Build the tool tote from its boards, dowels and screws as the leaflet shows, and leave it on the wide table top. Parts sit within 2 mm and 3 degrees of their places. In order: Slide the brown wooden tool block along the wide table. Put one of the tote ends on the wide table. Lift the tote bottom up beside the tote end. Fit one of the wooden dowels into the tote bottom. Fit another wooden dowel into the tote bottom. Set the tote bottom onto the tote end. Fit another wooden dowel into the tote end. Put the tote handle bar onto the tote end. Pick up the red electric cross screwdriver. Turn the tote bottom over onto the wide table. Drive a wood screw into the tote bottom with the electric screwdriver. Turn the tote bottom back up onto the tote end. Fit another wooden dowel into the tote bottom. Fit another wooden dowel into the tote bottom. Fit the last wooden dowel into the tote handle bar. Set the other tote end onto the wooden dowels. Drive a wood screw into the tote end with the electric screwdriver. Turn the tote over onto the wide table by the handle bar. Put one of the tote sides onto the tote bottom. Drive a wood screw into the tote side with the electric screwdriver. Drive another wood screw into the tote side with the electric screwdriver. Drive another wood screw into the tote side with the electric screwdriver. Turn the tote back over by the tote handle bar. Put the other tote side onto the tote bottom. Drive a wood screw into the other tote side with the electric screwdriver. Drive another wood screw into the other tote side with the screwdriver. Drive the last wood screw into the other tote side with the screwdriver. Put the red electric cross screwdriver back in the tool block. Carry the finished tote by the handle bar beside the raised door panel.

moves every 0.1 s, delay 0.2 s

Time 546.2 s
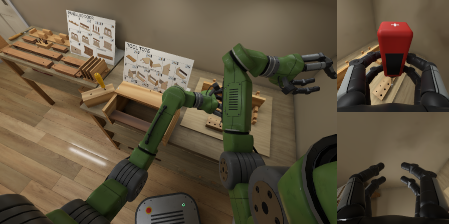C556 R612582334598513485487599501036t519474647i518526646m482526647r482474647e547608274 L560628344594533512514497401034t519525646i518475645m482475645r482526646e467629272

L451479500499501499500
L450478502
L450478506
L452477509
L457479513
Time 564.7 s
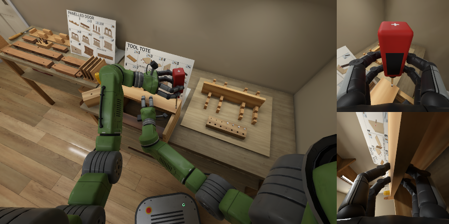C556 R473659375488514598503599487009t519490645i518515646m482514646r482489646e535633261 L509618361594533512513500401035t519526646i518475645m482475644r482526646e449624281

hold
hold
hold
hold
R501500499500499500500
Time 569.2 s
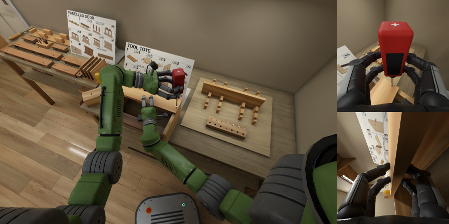C556 R473659375486513598503599487009t519490645i518515645m482514646r482489646e536634261 L509619361594533512513500401035t519526646i518475645m482476644r482526647e449624280

hold
L501510499
hold
hold
L501510499t499461479i500550470m500548472r500449467
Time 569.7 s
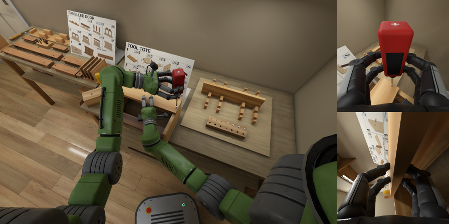C556 R473659375486513598503599487009t519490645i518515645m482514646r482489646e536634262 L509619361594532513513500401035t519526646i518475645m482476644r482526647e449624281

hold
hold
hold
L502509500
hold
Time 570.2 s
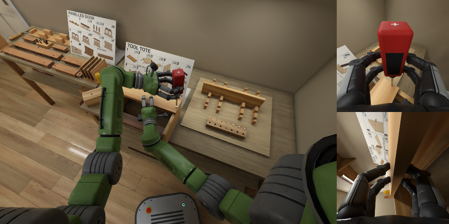C556 R473659375486513598503599487009t519490645i518515645m482514646r482489646e536634262 L509619361594532513513500401035t519525646i518475645m482475644r482526646e449625281

hold
L501508499
hold
hold
hold
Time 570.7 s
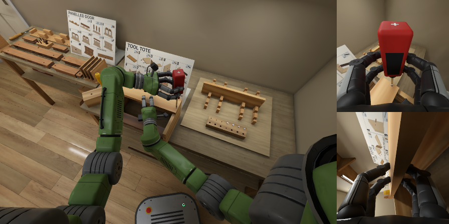C556 R473659375486513598503599487009t519490645i518515645m482514646r482489646e536634262 L510620361594532513514500401035t519525646i518475645m482475644r482526646e449625281

L501508499
hold
hold
hold
hold
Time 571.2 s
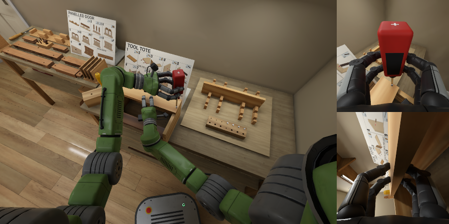C556 R473659375486513598503599487009t519490645i518515645m482514646r482489646e536634262 L509620361594532513514500401035t519525646i518475645m482475644r482526646e449625280

L501508499
hold
hold
hold
Rt500531480m500451459r500546465 L502508499
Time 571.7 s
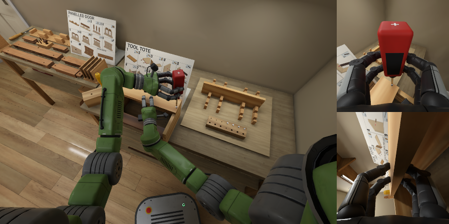C556 R473659375486513598503599487009t519490645i518515645m482514646r482489646e536634262 L509620361594532513514500401035t519525646i518475645m482475644r482526646e449625280

hold
hold
L501508499
hold
hold
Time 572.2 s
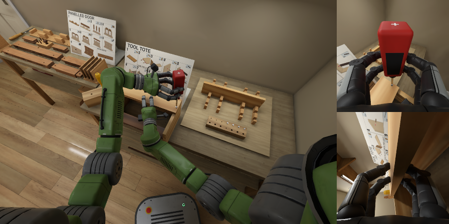C556 R473659375486513598503599487009t519490645i518515645m482514646r482489646e536634262 L510620361594532513514500401035t519525646i518475645m482475644r482526646e449625280

L501508499
hold
hold
L501508499
hold
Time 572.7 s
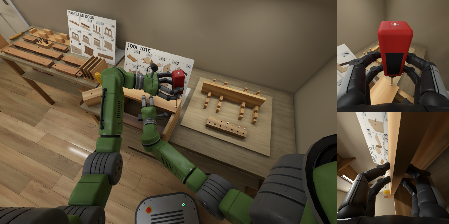C556 R473659375486513598503599487009t519490645i518515645m482514646r482489646e536634262 L510621361594532513514500401035t519525646i518475645m482475644r482526646e449625280

L502508499
hold
L501508499
L501509499
hold
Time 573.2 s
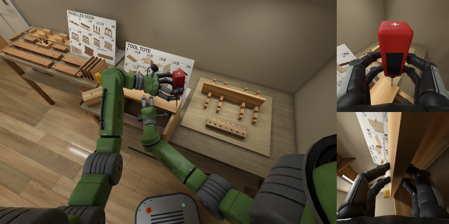C556 R473659375486513598503599487009t519490645i518515645m482514646r482489646e536634262 L510621361594532513514500401035t519525646i518475645m482475644r482526646e449625280

hold
hold
hold
hold
L501509500
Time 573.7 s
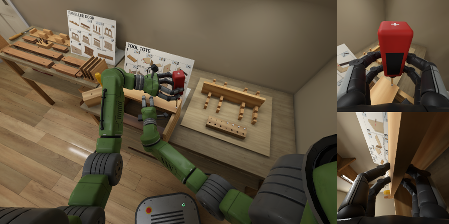C556 R473659375487513598503599487009t519490645i518515645m482514646r482489646e536634262 L510621361594532513514500401035t519525646i518475645m482475644r482526646e449625280

hold
L502509499
hold
L501509499
L501509499
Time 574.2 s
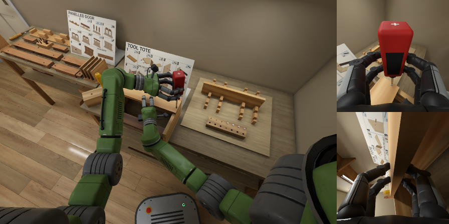C556 R473659375487513598503599487009t519490645i518515645m482514646r482489646e536634262 L510621361594532513514500401035t519525646i518475645m482475644r482526646e449625280

hold
hold
hold
L501509499
L501510499
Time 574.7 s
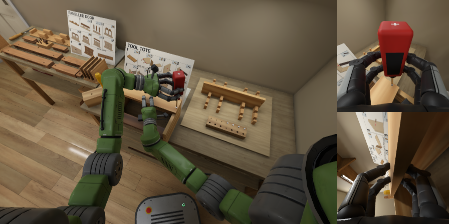C556 R473659375487513598503599487009t519490645i518515645m482514646r482489646e536634262 L510621361594532513514500401035t519525646i518475645m482475644r482526646e449625280

hold
hold
hold
L502510500
hold
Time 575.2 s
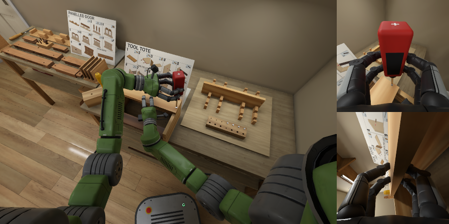C556 R473659375487513598503599487009t519490645i518515645m482514646r482489646e536634262 L510622361594532513514500401035t519525646i518475645m482475644r482526646e449625280

hold
L501510499
hold
hold
L502510499
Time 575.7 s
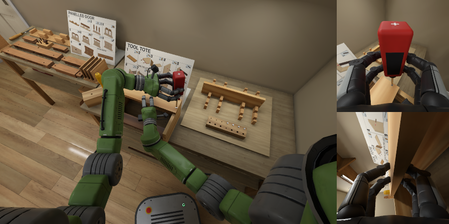C556 R473659375487513598503599487009t519490645i518515645m482514646r482489646e536634262 L510622361594532513514500401035t519525646i518475645m482475644r482526646e450625280

hold
L501510499
L501511499
hold
hold
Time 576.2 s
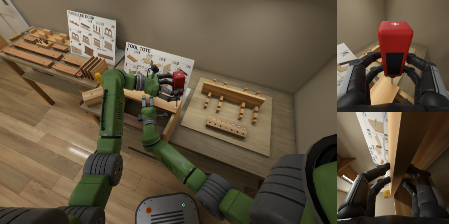C556 R473659375487513598503599487009t519490645i518515645m482514646r482489646e536634262 L510622361594532513514500401035t519525646i518475645m482475644r482526646e450626280

hold
hold
hold
L502511499
hold
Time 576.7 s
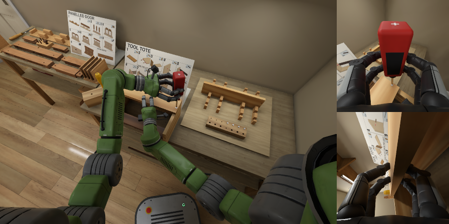C556 R473659375487513598503599487009t519490645i518515645m482514646r482489646e536634262 L510622361594532513514500401035t519525646i518475645m482475644r482526646e450626280

hold
L501511500
L501511500499501501500
hold
L501511499
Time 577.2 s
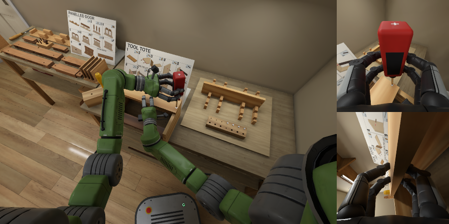C556 R473659375487513598503599487009t519490645i518515645m482514646r482489646e536634262 L510622361594532513514500401035t519525646i518475645m482475644r482526646e450626280

Ri500453462m500450458r500546466
L502512499
hold
hold
hold
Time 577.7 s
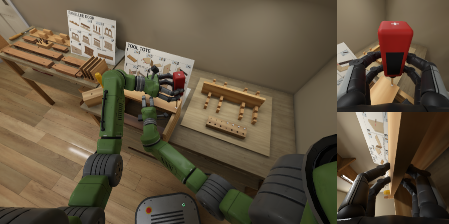C556 R473659375487513598503599487009t519490645i518515645m482514646r482489646e536634262 L510622361594532514515500401035t519525646i518475645m482475644r482526646e450626280

hold
hold
hold
hold
hold
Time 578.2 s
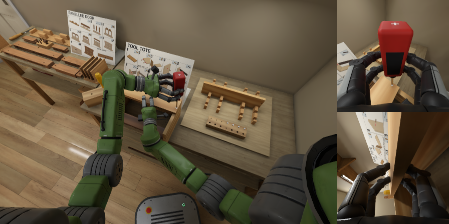C556 R473659375487513598503599487009t519490645i518515645m482514646r482489646e536634262 L510623361594532514515500401035t519525646i518475645m482475644r482526646e450626279

hold
hold
hold
hold
hold
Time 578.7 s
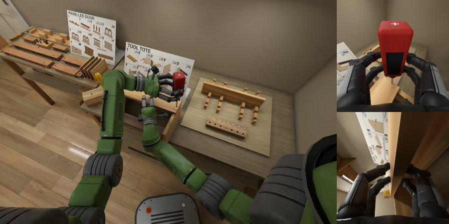C556 R473659375487513598503599487009t519490645i518515645m482514646r482489646e536634262 L510623361594532514515500401035t519525646i518475645m482475644r482526646e450626279

hold
hold
hold
L501511499
L501512499
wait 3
